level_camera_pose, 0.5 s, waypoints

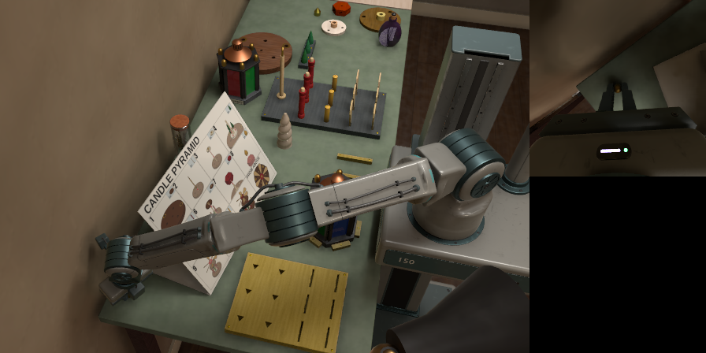R -325 1126 613, -19 96 19, 69 -1 72, 13. Base. Camera 1145, 0 76 65, 100 0 0
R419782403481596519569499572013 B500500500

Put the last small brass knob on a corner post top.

R431764396483596521576500565000
